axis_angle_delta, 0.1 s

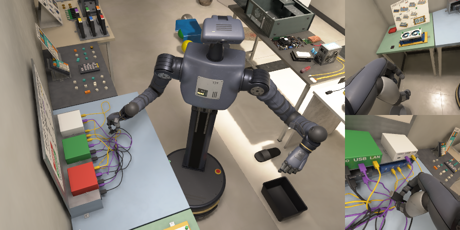R 239 -477 145, 18 -6 -98, -35 -94 -1, 6, tips 16 33 124, 15 63 126, 7 45 63, -10 43 56, -22 42 51. L 365 400 292, -8 -18 -98, -90 43 0, 16, tips 15 -25 124, 15 -70 125, 6 -43 74, -10 -40 66, -21 -39 60. Base. Camera 1197 -2 1423, -67 -10 -74, -21 98 5

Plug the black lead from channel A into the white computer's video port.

right position: -4.2 -4.3 0.2; rotation: -0.08 -0.08 -0.99 11.6; gripper: 0.0; thumb: 0.1 1.5 -0.5; index: 0.2 -1.6 -0.5; middle: 0.0 0.0 0.0; ring: 0.0 0.0 0.0; little: 0.0 0.0 0.0
left position: 0.0 0.0 0.0; gripper: 1.7; thumb: 0.0 0.0 0.0; index: 0.0 0.0 0.0; middle: 0.0 0.0 0.0; ring: 0.0 0.0 0.0; little: 0.0 0.0 0.0
